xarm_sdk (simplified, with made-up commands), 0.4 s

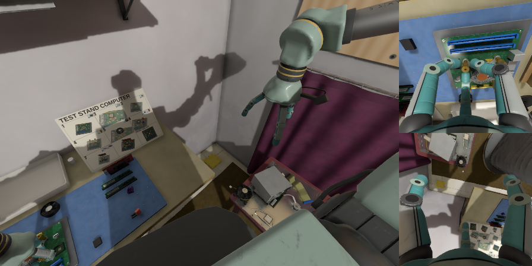R 340 -395 1145, 0 0 -100, 0 100 0, 142, tips 0 -82 147, 71 41 147, -71 41 147. L 366 371 865, 0 0 -100, -63 78 0, 22, tips 0 19 147, 17 -10 147, -17 -9 146. Base. Camera 97 -35 1475, 63 -30 -71, -43 -90 0
right.set_servo_cartesian([340.0, -395.0, 1145.5, 179.9, -0.1, -180.0])
right.set_gripper_position(850)
right.move_thumb(0.0, -81.8, 146.7)
right.move_index(70.7, 40.8, 146.7)
right.move_middle(-70.7, 40.8, 146.7)
left.set_servo_cartesian([365.9, 370.5, 864.6, -179.9, 0.2, -140.9])
left.set_gripper_position(133)
left.move_thumb(0.0, 18.9, 146.8)
left.move_index(16.5, -9.7, 146.7)
left.move_middle(-16.8, -9.3, 146.5)
base.move(0.0, 0.0, 0.0)

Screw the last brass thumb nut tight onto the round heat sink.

left.set_servo_cartesian([365.7, 370.1, 862.6, -180.0, 0.2, -116.6])
left.set_gripper_position(135)
left.move_thumb(0.0, 19.0, 146.8)
left.move_index(17.2, -10.3, 147.0)
left.move_middle(-16.9, -9.3, 146.4)
